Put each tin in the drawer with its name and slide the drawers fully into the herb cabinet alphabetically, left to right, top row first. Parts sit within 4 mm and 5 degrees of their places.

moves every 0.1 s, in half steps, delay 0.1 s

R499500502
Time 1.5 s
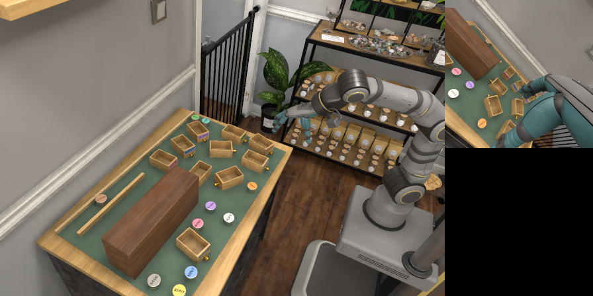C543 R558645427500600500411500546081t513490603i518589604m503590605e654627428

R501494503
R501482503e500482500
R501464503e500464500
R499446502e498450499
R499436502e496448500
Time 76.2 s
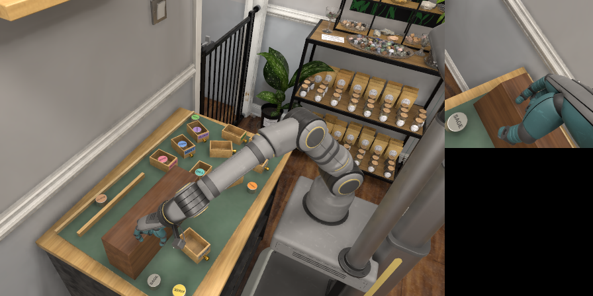C543 R466695364500600501402500519028t513511605i513567605m505537562e555623402

R504614460499502502500
R504614476
R501604487
R502586494
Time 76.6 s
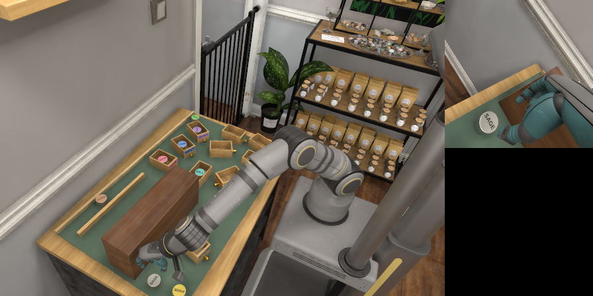C543 R466712358500600501402500519028t513511605i513567605m505537562e551629397

R501570498
R500556500
R500544500
R501530503
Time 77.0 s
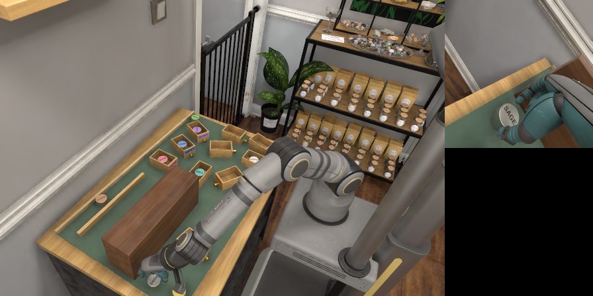C543 R467725358500600501402500519028t513511605i513567605m505537562e548635393

R501514503
hold
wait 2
Rt500505500i500495500
hold
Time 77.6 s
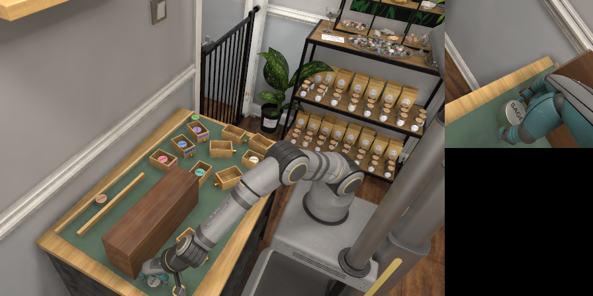C543 R467728358500600500402500519028t513511605i513567605m505537562e547637392

Rt500505500i500495500
Rt500505500i500495500
Rt500502500i500497500
Rt500507499i500492499m500500498
Rt501511497i501488497m500500497
Rt500512497
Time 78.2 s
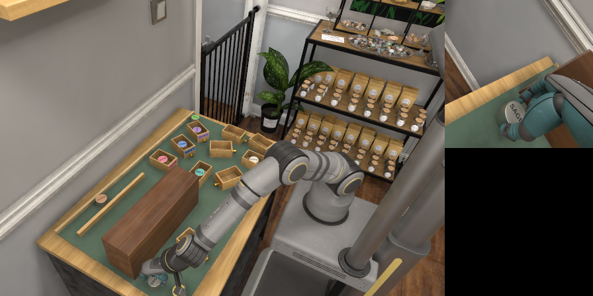C543 R466728358500600500402500519021t513516605i513562606m505537561e547637392

R501494503t501514497i502486497m500500497
R502484504m500500497
R508470513
R520458527t501515497i501486497m500500497
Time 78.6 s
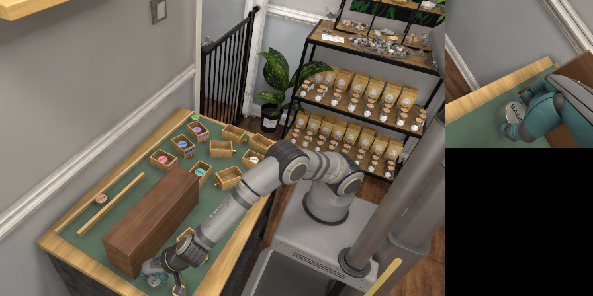C543 R467726358500600500402499519020t513516604i513561605m505537558e548635392

R536452547
R553450570498502499500m500500498
R564454585t501516497i502485497m500500498
R572460594t501518496i502483496m500500498
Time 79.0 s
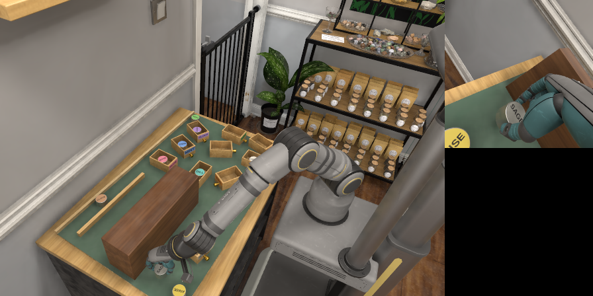C543 R473718366499600500402500520020t513516604i512561605m505537555e556624398

R575472594501502498500m500501498
R572482592
R562492578
R546500561
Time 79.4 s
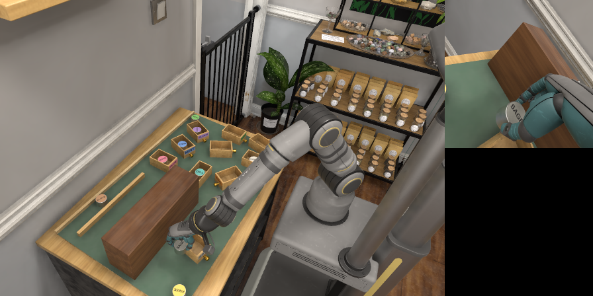C543 R486714382500600500402500521020t513517604i512561605m505538553e567614404

R530504538
R516504520
hold
hold
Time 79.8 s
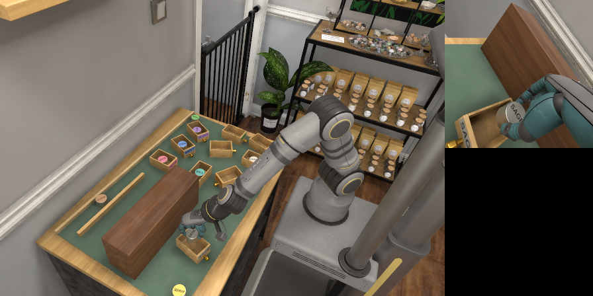C543 R491714388500600500402500521020t513517604i512561605m505538553e570612405

hold
R499518502500502500500e484506499
R498538499e473516490
R498556499e465524480
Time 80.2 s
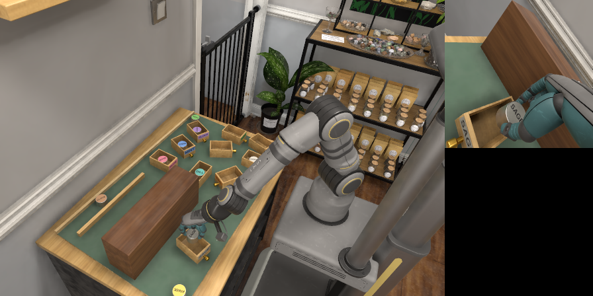C543 R491716388500600500402500521020t513517604i512561605m505538553e569612405

R498560499498502499500e467526474
R499548502
R499534502
R499518502
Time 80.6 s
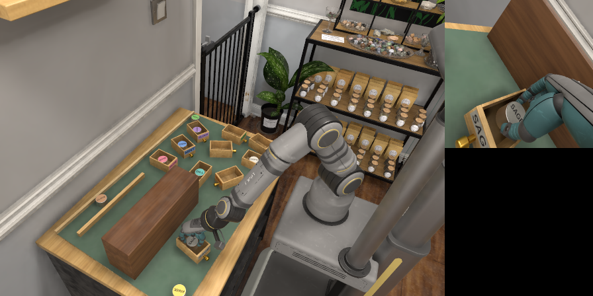C543 R491726388501600500403501522020t513517604i512561605m505538553e562617401

hold
R501500503
hold
hold
hold
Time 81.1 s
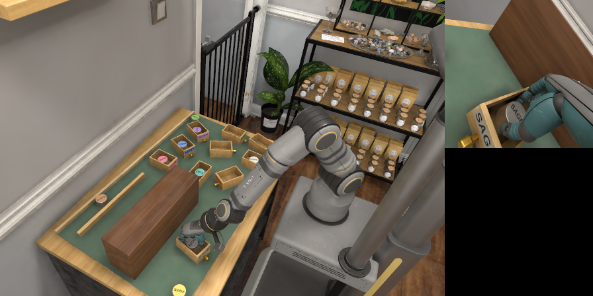C543 R491727388501600500403501522020t513517604i512561605m505538553e562618401

hold
R501500503
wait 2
R501500503t500513498i502487497
Rt500504499i501495499
Rt500499500i500501500
Rt500499500
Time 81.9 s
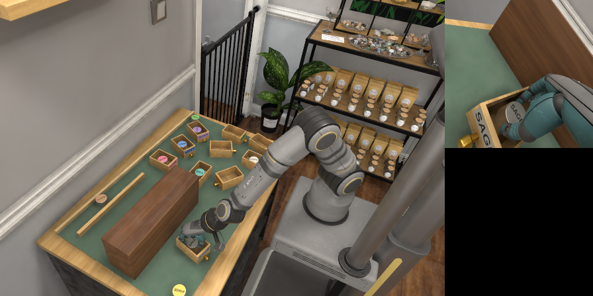C543 R491727388501600500403501522022t512515604i512562605m505538553e562618401

Rt500499500i499502500
Rt500498500i500502500
Rt500496500i500505500m500500501
Rm500499505
Rt500498500m500498506
Ri500501500m500499506
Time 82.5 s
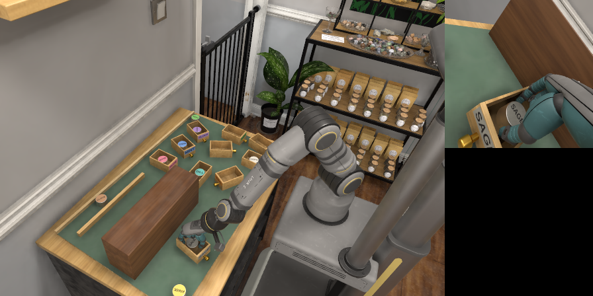C543 R491727388501600500403501522028t512511604i512567605m505537557e562618401

R501498503m500500505
R501490503
R500478500
R498462489500502500500m500500501
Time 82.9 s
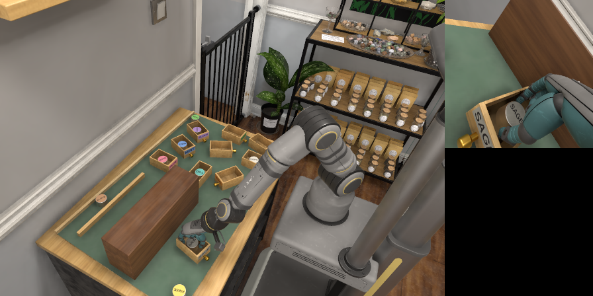C543 R491726388501600500403501522028t512511604i512568605m505537561e563617401

R494450472500506500500
R491452444500510500500
R489460417500514500500
R486474393500518500500
